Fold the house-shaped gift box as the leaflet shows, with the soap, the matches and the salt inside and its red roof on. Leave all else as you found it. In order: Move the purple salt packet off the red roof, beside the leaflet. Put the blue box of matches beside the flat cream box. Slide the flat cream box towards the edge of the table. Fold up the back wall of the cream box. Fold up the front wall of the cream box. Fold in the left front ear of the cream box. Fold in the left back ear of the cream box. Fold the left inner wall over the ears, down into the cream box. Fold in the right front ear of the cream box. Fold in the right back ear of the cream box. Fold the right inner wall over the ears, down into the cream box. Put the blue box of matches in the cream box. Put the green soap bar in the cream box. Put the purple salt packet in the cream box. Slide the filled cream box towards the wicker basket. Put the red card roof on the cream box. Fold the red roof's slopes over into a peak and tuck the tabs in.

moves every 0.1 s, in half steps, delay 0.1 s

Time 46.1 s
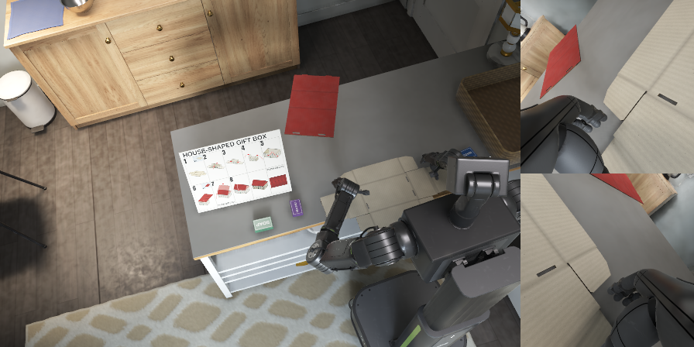C559 R627933499511599493459511591081t513489603i518589604m504589606r489590602l477588586e681888424 L535933476494599489507489401081t513510603i518411604m504410605r489410602l477414587e508883389

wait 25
Li500499500
Lt500504499i500495498m500498499r500499499
Lt500511495i500487493m500491495r500495497l499496498
Lt498516491i500484490m500486491r500487492l499490493
Lt498515489i500485489m500485490r500485491l499488490
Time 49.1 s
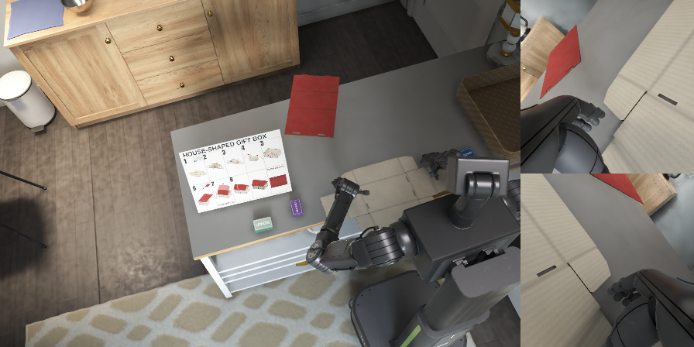C559 R627933499511599493459511591081t513489603i518589604m504589606r489590602l477588586e681888424 L535933476494599489507490401081t513521598i518401600m504402601r489404599l476409584e508883389

Lt498510491i500488491m500489492r500486490l498486486
Li500492492m500492494r500491492
Li500494493r500495495
Lt502501498l499496495
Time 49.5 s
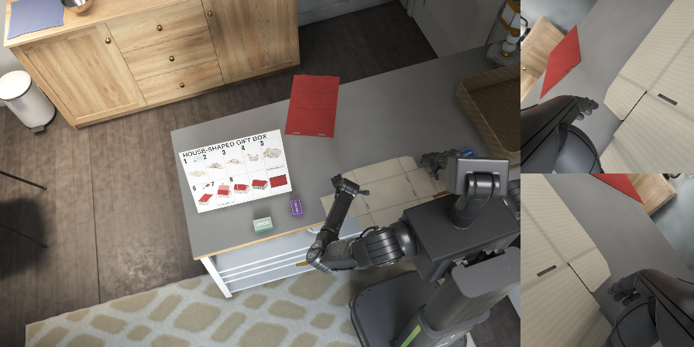C559 R627933499511599493459511591081t513489603i518589604m504589606r489590602l477588586e681888424 L535933476494599489507490401081t511530590i517391592m503390592r489391589l475398574e508883389

Lt502501499i500500499
Rt507502501i500501500m500495501r500498500l499497502
Rt507503501i501495502m499494501r499494501l498495503
Rt507513503i502494502m499494501r498494501
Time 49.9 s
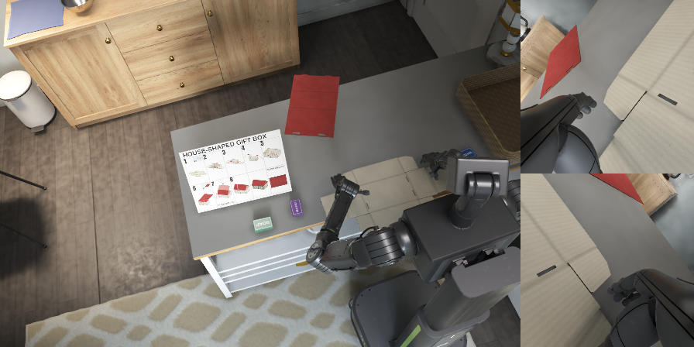C559 R627933499511599493459511591081t516490604i518590604m504586606r489589603l476586587e681888424 L535933476494599489507490401081t513531589i517390590m503389591r489389588l474396571e508883389

Rt506513503i503494502m498494501r498494501l499495502
Rt504513502i502494501m499494500r498494501l499495502
Rt504513501i501494501m500494500r498494501l499495502
Rt505514500i500494501m500494500r499494501l499495502
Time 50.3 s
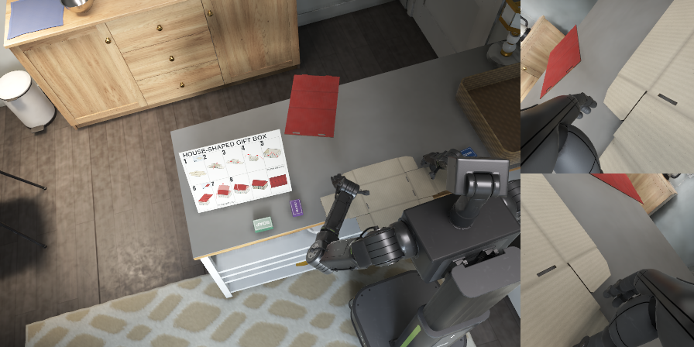C559 R627933499511599493459511591062t523505607i521580607m502579607r486581604l474579590e681888424 L535933476494599489507490401081t513531589i517390590m503389591r489389588l474395571e508883389

Rt504514500i500494501m500494500r500494500l499495502
Rt503513499i500494501m500494500r500494500l499495502
Rt503513498i500494501m500494500r500494500l499495501
Rt502513497i499494500m501494499r501494500l499495501
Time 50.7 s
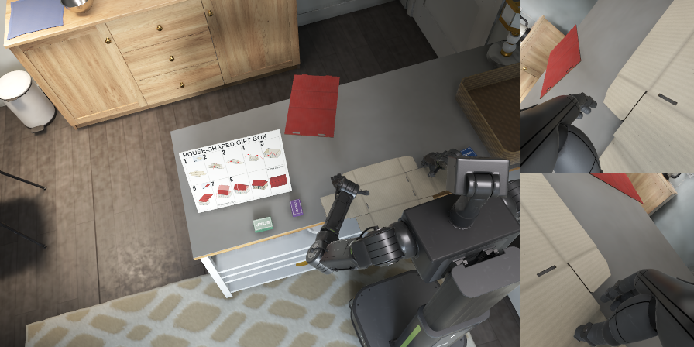C559 R627933499511599493459511591038t528521606i521573608m502571607r486573604l473573592e681888424 L535933476494599489507490401081t513531589i517390590m503389591r489389588l474395571e508883389

Rt502513496i499494500m501494499r501494500l500495501
Rt501513496i499494500m500494499r501494500l500495501
Rt500513495i500494500m500495499r501494499l500495501
Rt500512495i500494500m500495499r501495499l500495501
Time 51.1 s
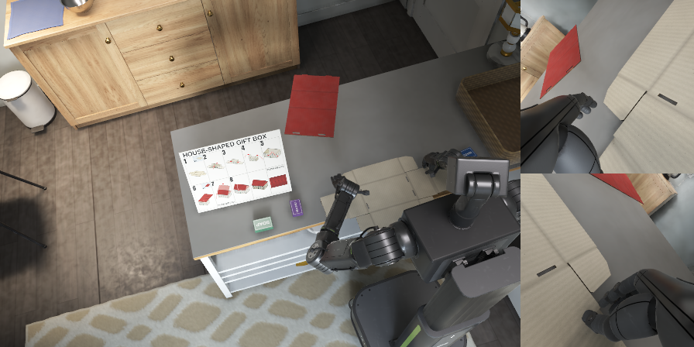C559 R627933499511599493459511591011t530539601i519564608m503563606r487564604l472566594e681888424 L535933476494599489507490401081t513531589i517390590m503389591r489389588l474395571e508883389

R493502503t500512494i500494500m500495499r501495499l500495500 L507502497502502499500
R469502519501494504500t500511493i499494499m500495498r501495499l501495500 L531504492506504500500
R439500535502488506500t499511492i499494499m500495498r500495499l501495500 L559504487510504498500e514510492
R407500554503480507500t499511492i499494499m501495498r500495499l502495500 L589504480516506496500
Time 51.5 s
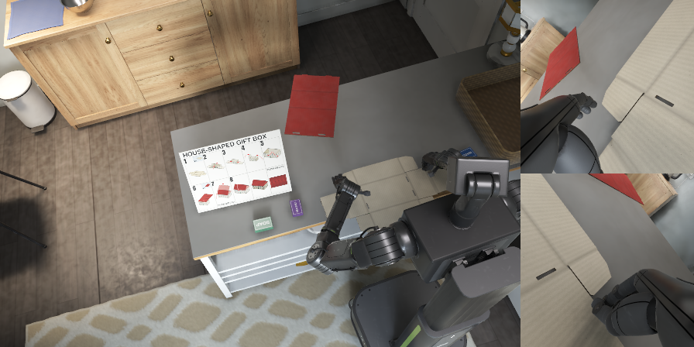C559 R625933501510599493458510590000t530552595i519557608m503557604r488559603l473560594e680889425 L537933476494599490506491401081t513531589i517390590m503389591r489389588l474395571e508884389

R388498566506476509500t499510492i499494499m501496499r500495499l502495500 L609504476519508494500
R377498575506474510500t499508492m500496499r501495498l502496500 L619506474521510494500
R371496577506472510500t499506493i500494498m500496499r501495498l502496499 L625504472521510494500
R368496578506472510500t499505495i500494499r501495498l502496499 L625504472521510494500
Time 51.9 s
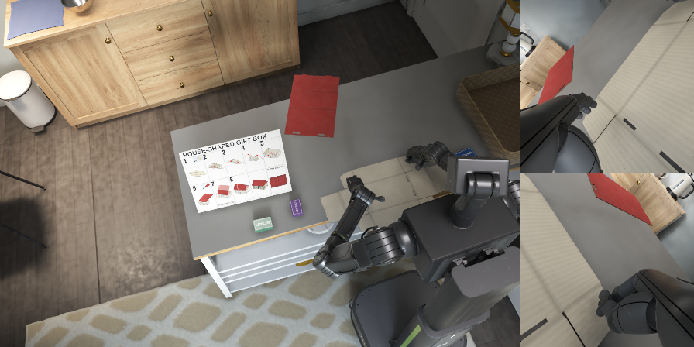C559 R609933510507600496447507585000t530560587i518553607m503552602r489553601l475554594e670889434 L552934473496600500502500400081t513531589i517390590m503389591r489389588l474395570e514887386

R370498575506472510500i500494498m500496499r501495498l502496499 L623506473521510494500
R376506562506474510500t499504497r501495498l502496499 L613510477521510494500
R385518546504474509500t499503497i500494498m500497499r501495498l502496499 L600516480521510494500
R393536523502474506500i500495498m500497499r500495498l502496499 L582528485520508496500e542516486
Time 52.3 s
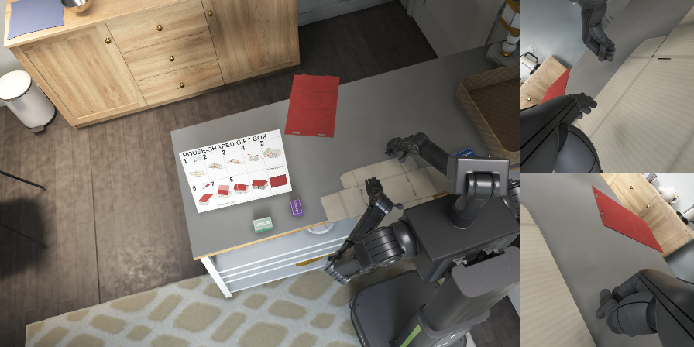C559 R587934522501600499434502575000t530561587i518549606m503547601r490546598l478548593e650884449 L572935470500599512497512401081t513531589i517390590m503389591r489389588l474395570e525893381

R405548505501474504500t499503498i500495498m500497499r500495498l501496499 L565536489520508496500e535512486
R430552491i500495498m500497499r500495497l501496499 L545544495521506498500e528510484
R458544480503488501500i500495498m501497499r501496497l501496498 L529544497518504497500
R486528460i500495498m501497499r501496497l502496498 L514534499
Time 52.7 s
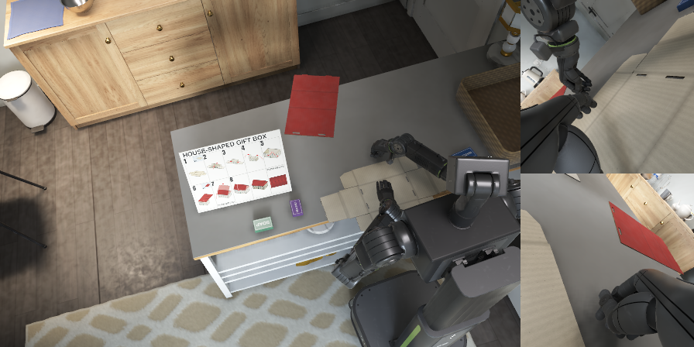C559 R576940523500600499427501568000t530560588i518547605m503544600r490540596l479544592e641881452 L580939469501598521494521403081t513531589i517390590m503389591r489389588l474395570e529895379

R503516447t499504497i500495498m500497499r501496497l502496498 L507520497508502499500
R509510453m500497499r501496497l502496498
R507510469i500498499m500497499r500496497l502496498
Rt499505496m500497498r500496497l502496498
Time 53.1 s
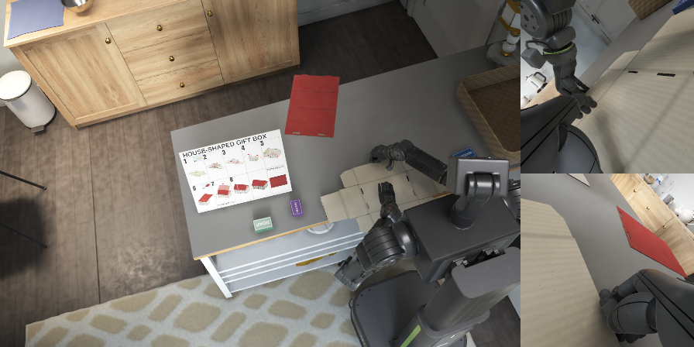C559 R575941517500600501426499567000t530561587i518545604m504540599r492535592l481538589e642883448 L581942469502597526493526404081t512532589i517390590m503389591r489389588l474395570e532895378

Rt499503497m500497499r499496497l501496498 Lt500499500
Rr500496497l501496498
Rt499502498i500497500r500496497l502496498
Ri500498500r500497497l502497497
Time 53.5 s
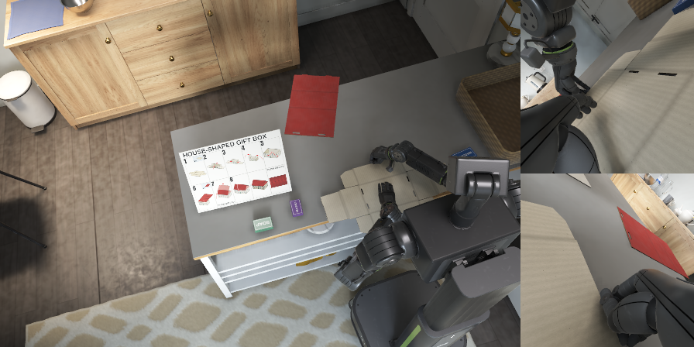C559 R575941516499600501426499567000t530561587i518545603m504538598r491531589l482534587e643884447 L581942469502597526493526404081t513531588i517390590m503389591r489389588l474395570e531895378

Rl502498498 L500504500498500501500
R503510497 L500506496487500501500
R502510499l502498498 L502510493475500501500t500499501
L504512488467500502500
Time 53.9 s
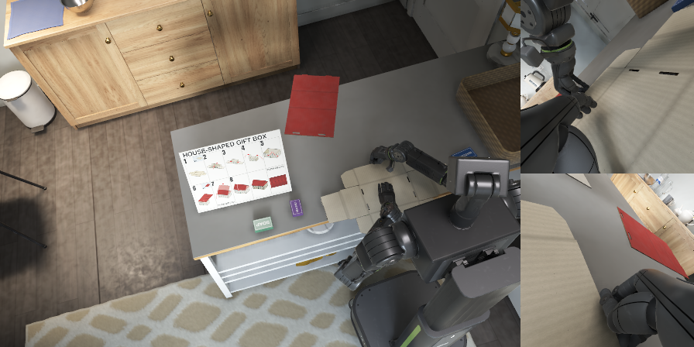C559 R575941516499600501426499567000t530561587i518545603m504537598r491529587l483531585e643884447 L581943469502597523493523403081t513531588i517390590m503389591r489389588l474395570e531895378

R503510501i500499500 L505514485462500502500t500500501
R503510501l502499498 L505512485460500503500
R502504499 L505514485463500504500t500501500
R505486491l502499498 L503518490473500502500m500502501
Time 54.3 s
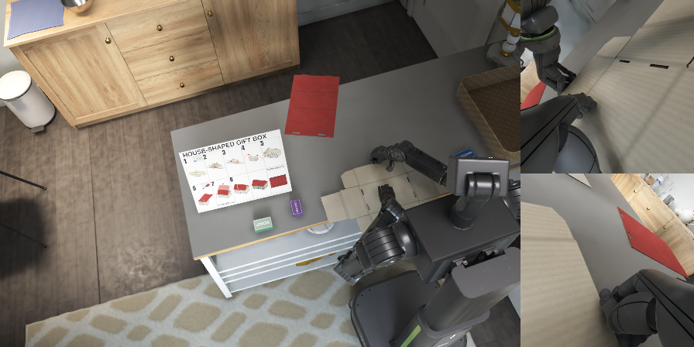C559 R575941516499600500426499567000t530561587i518545603m504537598r491528586l483530583e642884448 L582944466500600502493502400081t513531589i517389589m503386589r489389588l474395570e532895384

R508466482l503498498 L502522493m501504502
R510450470l503498498e542510492 Lm501505503
R511444461e549510487 Lm501506505
R511446453 Li501503502m502507506
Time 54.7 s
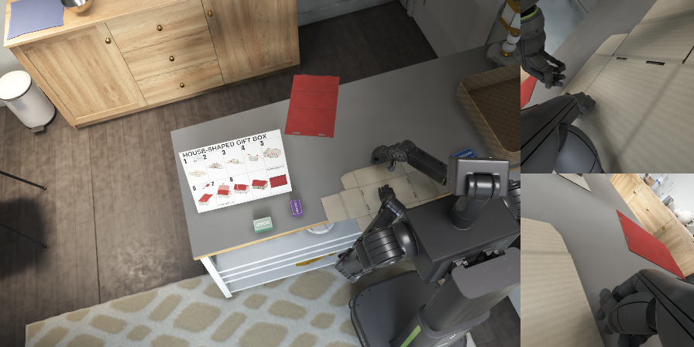C559 R576936513500600501426500567000t530561587i518547604m504537598r491528586l483529583e645885447 L582945465500600498493498400081t513531589i517388588m502385586r489389587l474395570e532895385

R514452443 Lm502508507
R517460435 Lt498499500i501504503m502509508
R516472427 Li501504503m502510508
R520484425 Lm502511508
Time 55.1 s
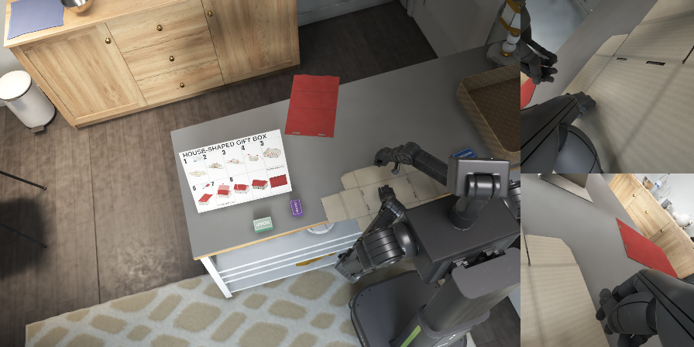C559 R578929505500600501426499567000t530561587i518547604m504537598r491528586l483529583e652887443 L582945466500600499493499400081t512531589i517388588m502385587r489389587l474395570e532895385

R518498426 Lt501500500i501504503m503512508
R517510433 Lt502500500m503513509
R513518441 Li501504503m503514509
R512526448 Li501504503m503514509
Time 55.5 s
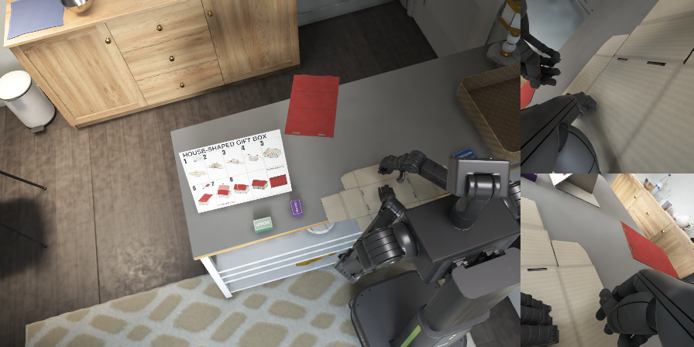C559 R581928493500600501426500567000t530561587i518547604m504537598r491528586l483529582e659891434 L582945466500600499493499400081t512531589i518389589m503386588r489389587l474395570e532895385

R511528457 Li501504503m503515509
R508522471 Lm503516510
Li501504503
Lm503517510
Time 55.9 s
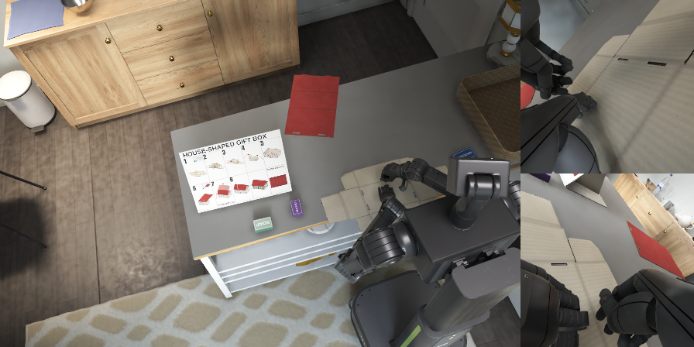C559 R582931487500600500426500567000t530561587i518547604m504537598r491528586l483529582e662892430 L582945466500600500494500400081t513531589i518390590m503386589r489389587l474395570e532895385

hold
Lm503518510
hold
Lm503519510
hold
R501504502 Li500503502m503520510
hold
Li500502502m503521510
hold
Lm503522510
Li500502501
hold
R501502502t500504496l503498496 Lm503523510
R500500517500502500500t502504494
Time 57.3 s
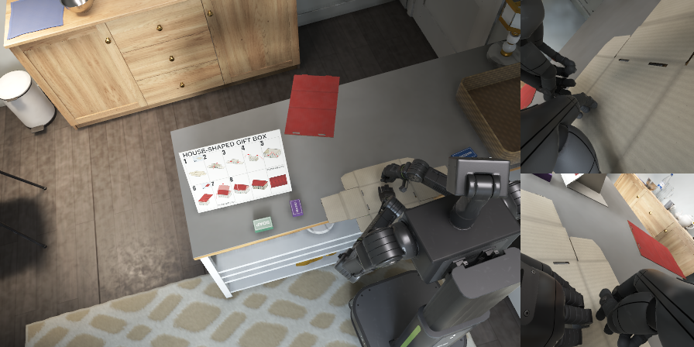C559 R583932487500600500426500567000t530561587i518547604m504537598r491528586l483529582e662892430 L582944466500600500494500400081t513531589i518391590m503387590r489389587l474395570e532895385

R500496537l503498496 Lm503524510
R499492563500506500500t501503495l503498495 Li500501501
R498488582500506500500l502499496
R502488596500508500500l501499496 Lm503525510
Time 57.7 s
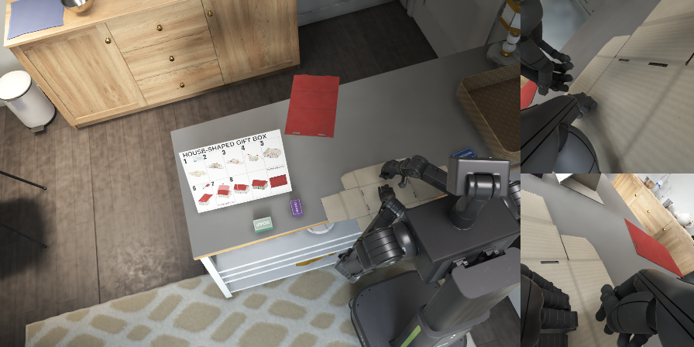C559 R582931495500600500427500568000t532564582i518545604m504537598r491528586l486526575e659891435 L582944466500600500494500400081t513531589i518391590m503388590r489389587l474395570e532895385

R504492604500508500500l501499496 Li500501500
R509500610500510500500t500501499l500499496
R513510615500512500500t504501497l500499496 Lm503526510
R517516609500512500500t511502493l501500496
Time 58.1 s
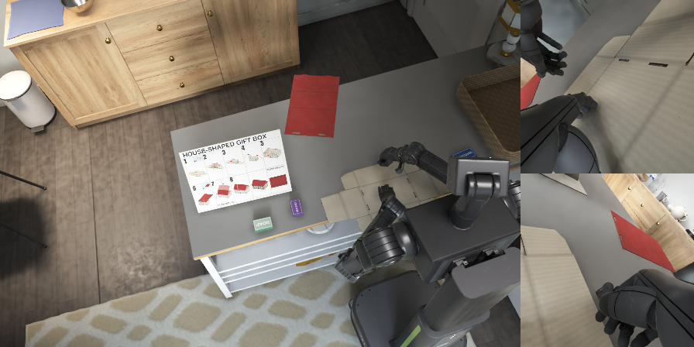C559 R583930509500600500430501571000t533565581i518545603m504537598r491528586l487525571e656888442 L582944466500600500493500400081t513531589i518391590m503388590r489389587l474395570e532895385

R517518597503512501500t513503491l502501496 Li500499500
R515516570t512504490l501501497
Rt509504490l501501497
R505506517t506504490l501501497
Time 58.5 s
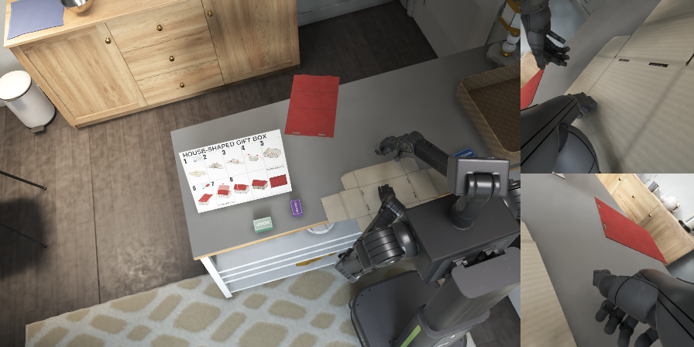C559 R585932522500600500434500575000t548569570i518545603m504537598r491528586l487525566e650883449 L582944466500600500493500400081t513531589i518390590m503388590r489389587l474395570e532895385

Rl501501497
Rl501501497
Rt501501499l500501497
Rt499501500i500494498r500499498l500502498
Rt501500500i499491495r502493489l500502497
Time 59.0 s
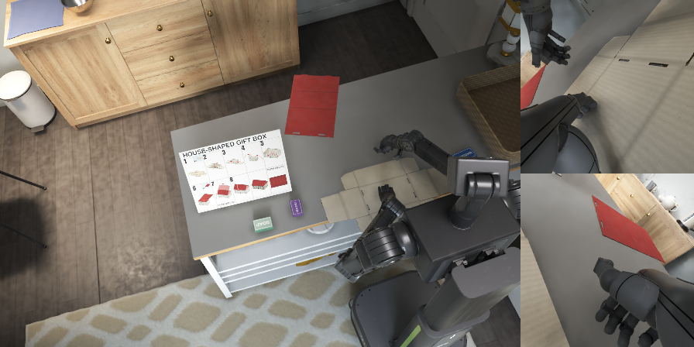C559 R585932524500600500434500575000t552572562i518545603m504537598r491528586l488526561e649882450 L582944466500600500493500400081t513531589i518390590m503388590r489389587l474395570e532895385

Rl500501497
Rt501500500i500495496r502495491l500501496
Ri500498498r501499493l500501496
Rl499502497
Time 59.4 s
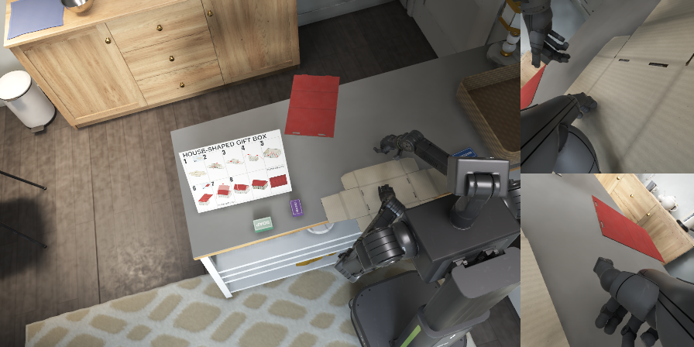C559 R585932524500600501434500575000t553573562i517535598m504537598r493522575l488527557e649883450 L582944466500600500493500400081t513531589i518390590m503388590r489389587l474395570e532895385

Rr500501495l499502497
Rr500501495
Rr500501495
Rr499501495
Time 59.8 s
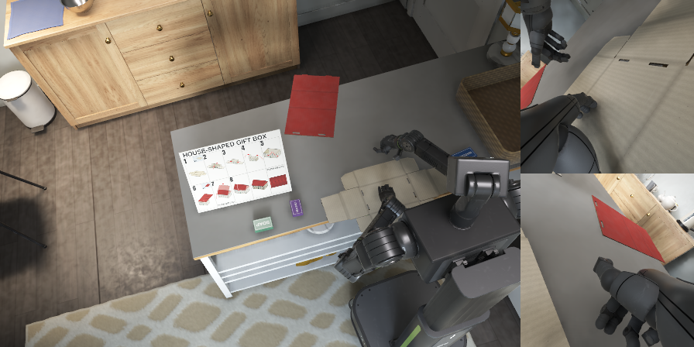C559 R585932524500600501434500575000t553573562i517534597m504537598r493522568l487530553e649883450 L582944466500600500493500400081t513531589i518390590m503388590r489389587l474395570e532895385

Rr499502495
Rr500502496 Lm504526511
Rr500502496
Rr500502496
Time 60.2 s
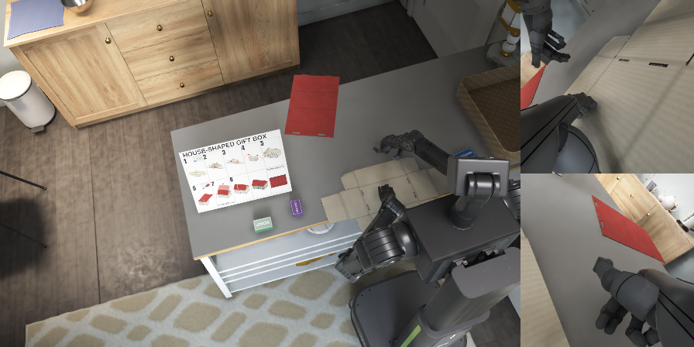C559 R585932524500600501434500575000t553573562i517534597m504537598r493525561l487530552e649883450 L582944466500600500493500400081t513531589i518390590m503388590r489389587l474395570e532895385

Rr500503496
Li500500499
R486514497500496500500 L502516493500502500500m504527510
R467526494500492500500 L500508496514502499500
R450540488500486500500 L499500496529504497500i500500501
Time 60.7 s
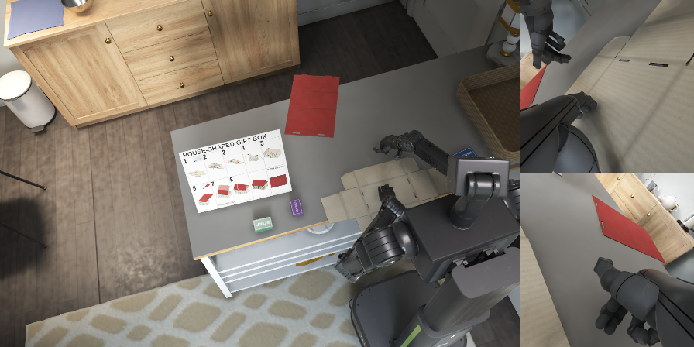C559 R585933524500600500434500575000t553573562i517534597m504537598r493527558l486530552e649882450 L582944466500600502493502400081t513531589i518390589m504390591r489389587l474395570e532895385

R440544485500484500500 L497494499538504498500
R448544482500486500500 L496492500535502497500m501514504
R462542481500490500500 L498494501529502497500m500506502
R482534466500494500500 L500496500m500499501
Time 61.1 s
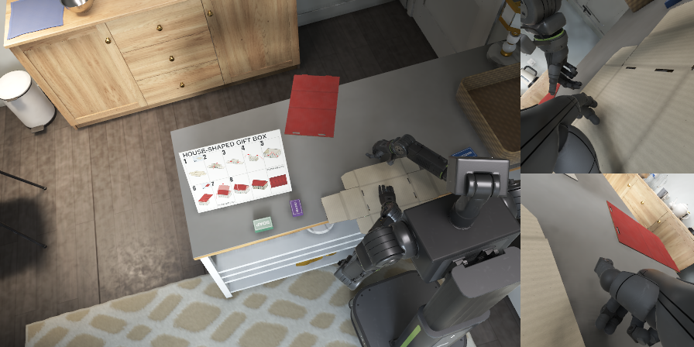C559 R577939521500600500428500570000t553573562i517534597m504537598r493527558l486530552e643881451 L582943467501598520492520402081t514531589i518390590m507412599r489389587l474395570e531895378

R500522451 Lt499500501m499490498
R507512448 Li500500499m499483494
Lt499500500m498484493
L500502500502500499500t499500500m497487494
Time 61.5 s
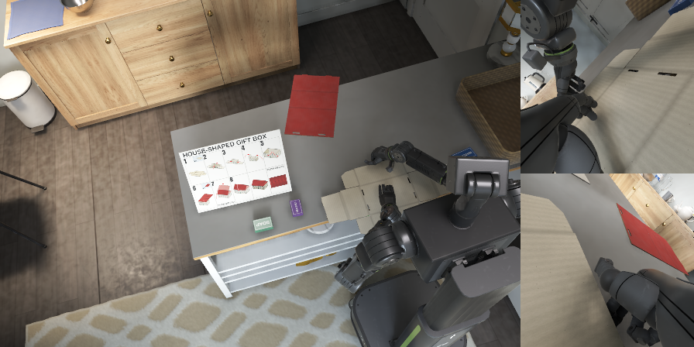C559 R576942515500600500427500568000t553573562i517534597m504537598r493527558l486530552e643884448 L582942467502597525492525404081t513531589i518390590m506399596r489389587l474395570e531895376

Lt499500500m498493496
Lt500500499
Lt499500500
Lt500500499
Lt501500500
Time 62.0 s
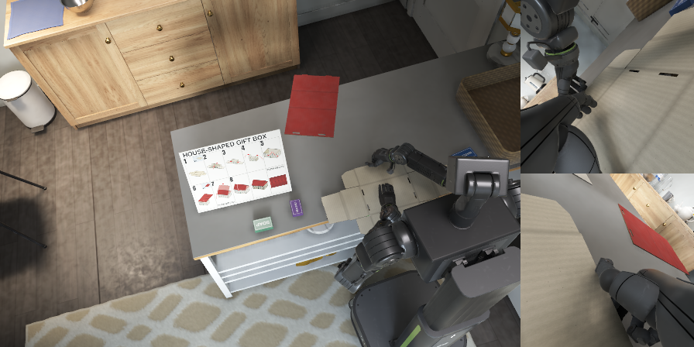C559 R576943514500600500427500568000t553573562i517535597m504537598r493527558l486530552e645885446 L582942467502597526492526404081t512531589i518390589m504390591r489389587l474395570e531895376

L501504497498500501500t501500500
L500508494487500501500e488496520
R498500501 L503510490475500503500
R499502503 L501512487467500502500
L503512486461500505500
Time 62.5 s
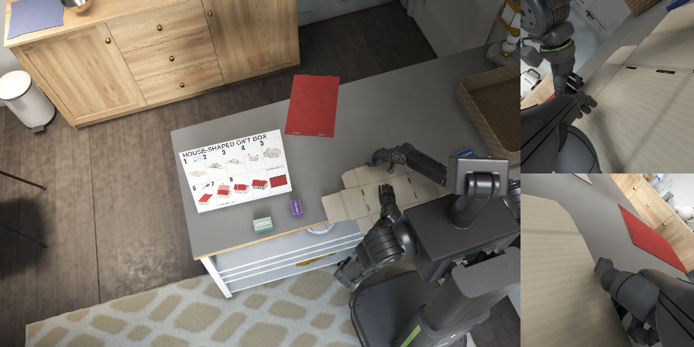C559 R576942514500600500427500568000t553573562i517535597m504537598r493527558l486530552e645885446 L581943467502598519492519402081t513531589i518390589m504390591r489389588l474395570e531895377

R500502504 L504514483460500503500
R500496500 L505514485463500504500
R502478493 L504518488
R503458481 L502520493484500502500
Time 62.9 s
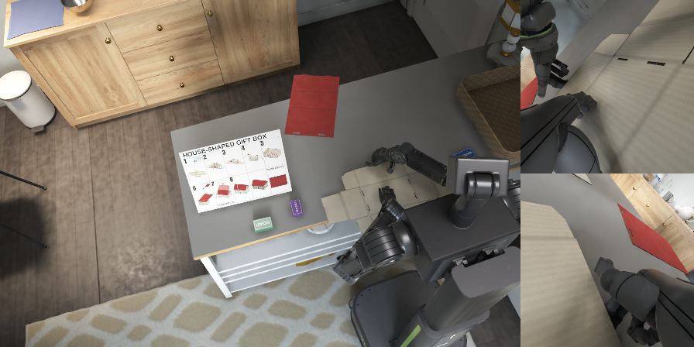C559 R576942514500600500427500568000t553573562i517536598m504537598r493527558l486530552e644885447 L582944464500600500492500400081t513531589i518390589m503386588r489389588l474395570e531895383

R505444470i500497498 Li500501501m501505504
R508440460i500495497 Li500502502m501506505
R512446448i499493495 Lm501508506
R512452439i499491494 Li500503503m502509507
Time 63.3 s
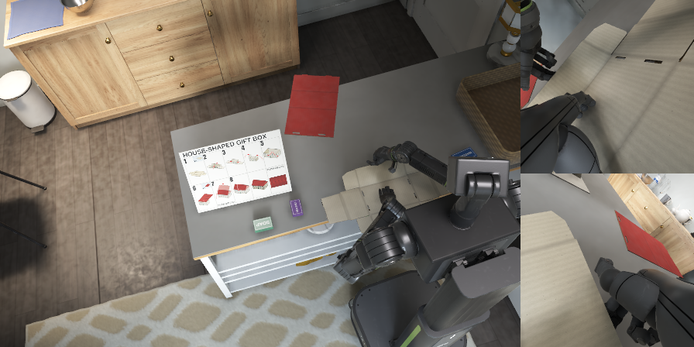C559 R577933510500600500427500568000t553573562i517536598m504537598r493527558l486530552e649887444 L582945464500600498492498400081t513531589i517388588m502385587r489388587l474395570e531895384

R517462429i498491494 Lm502510508
R517470424i498492495 Li500504503m502511508
R521484423i499493496 Li500504504m502512509r501501501
R519496424i500496498 Lm502513509
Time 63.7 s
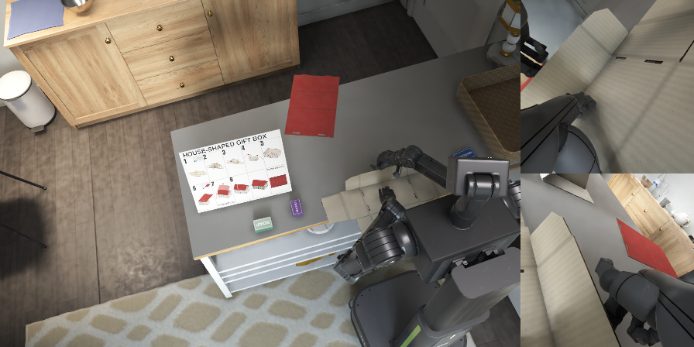C559 R579928500500600501427500568000t553573562i517532596m504537598r493527558l486530552e654889439 L582945464500600499492499400081t513531589i517388588m502385587r489389587l474395570e531895384

R518508431i500499500 Lm502513509
R514518438i500502500 Li501505503m503514509
R514526447i500503501 Lm503515509
R510528455i500504500 Lm503516509r499500500
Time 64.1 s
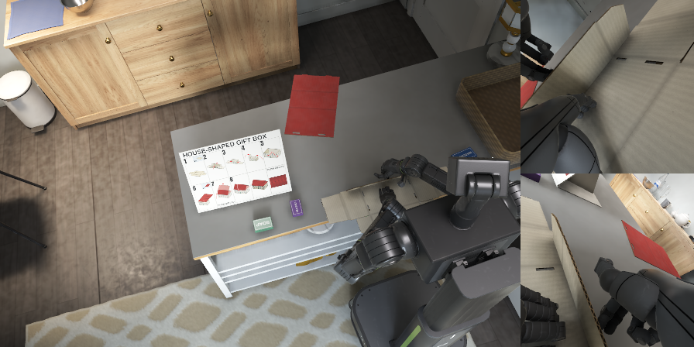C559 R582929490500600500427500568000t553573562i517534597m504537598r493527558l486530552e660892432 L582945464500600499492499400081t513531589i518389590m502385588r490389588l474395570e531895384

R507524469 Lm503516509
Ri501501500 Lm503517509
Ri501498500 Lm503518509
Ri500495500 Lm503518510
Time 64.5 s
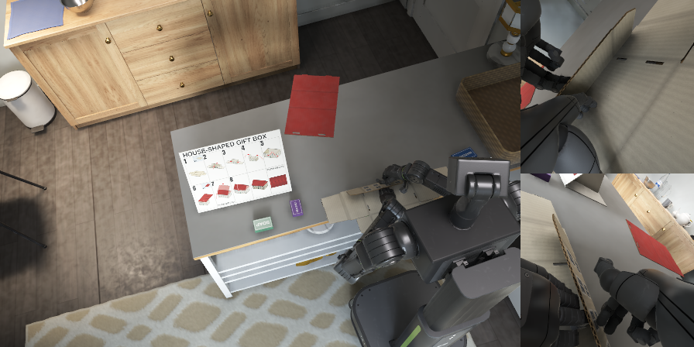C559 R583931486500600500427500568000t553573562i517538598m504537598r493527558l486530552e662893428 L582945464500600500492500400081t513531589i518390590m502386589r489389588l474395570e531895384

Ri499492499 Lm504519510
Lm504520510
R499506498i499491496 Lm504521510
R499498513i500491494
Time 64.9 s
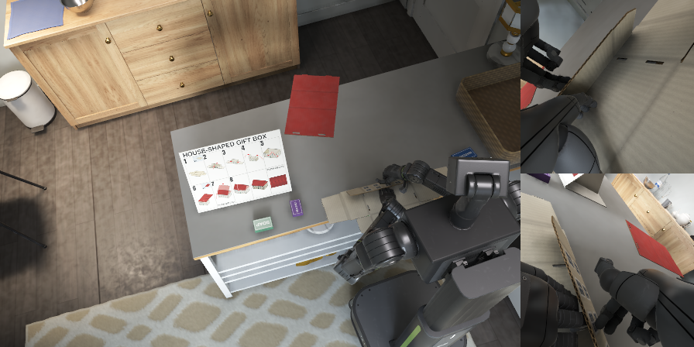C559 R583931486500600500427500568000t553573562i516535599m504537598r493527558l486530552e662893428 L582945464500600500492500400081t513531589i518390590m503386589r489389588l474395570e531895383

R497488529i500494495 Lm503522510
R493480548i500497497 Lm503523509
R490480562i501504500
R487486570i501508502 Lm503523509
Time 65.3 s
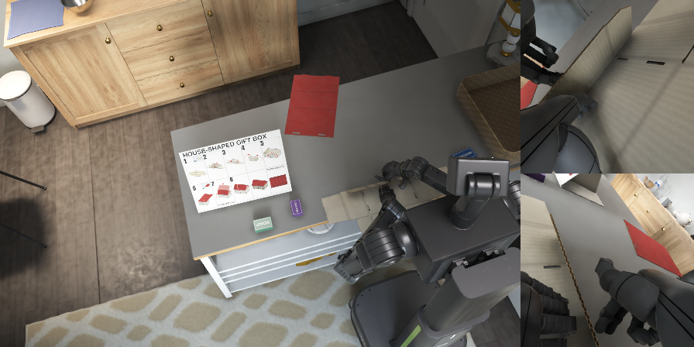C559 R582928491500600500427500568000t553573562i516531595m504537598r493527558l486530552e660892433 L582944464500600500492500400081t513531589i518391590m503387589r489389588l474395570e531895384

R487490570i502508502 Li499502501
R490486562500498500500i501509504 Lm503523510
R495478552500494500500i499506504 Lm503524510
R501466545500490500500i499499501
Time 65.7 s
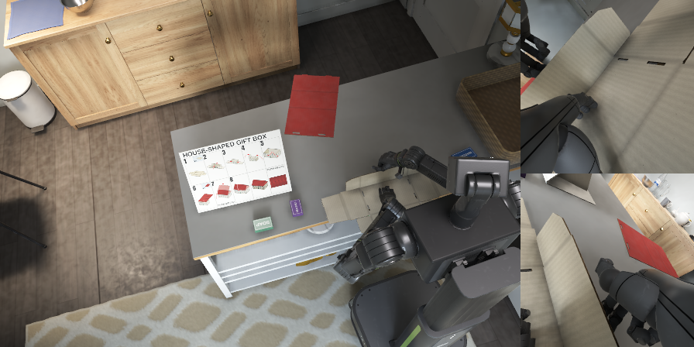C559 R580926501500600500426500568000t553573562i518542600m504537598r493527558l486530552e656889440 L582944464500600500492500400081t513531589i518391590m503388590r489389588l474395570e531895384

R505458535500484500500i499494499 L501516491i500501501
R510454515500476500500i500494498 L501502491m503525510
R513454495500466500500i500496498 L501488491
R517454478499460498500 L499474492i499500500
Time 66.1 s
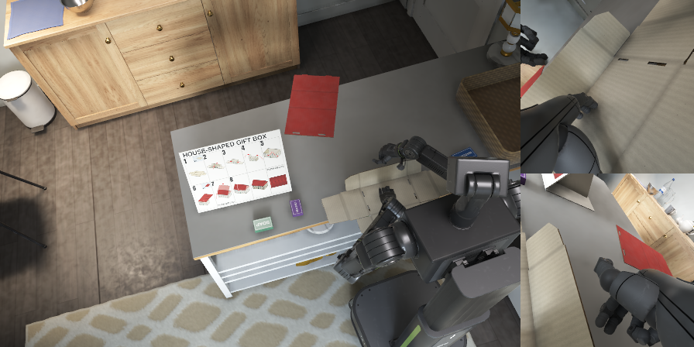C559 R581920505500600499420501559000t553573562i517536598m504537598r493527558l486530552e657886445 L582943464500600499492499400081t513531589i518392591m505393593r489389588l474395570e531895384

R516458474499462498500 L500468494i500498499
R512470480499472498500 Lm501510503
Lm499492498
L500494500m498483495
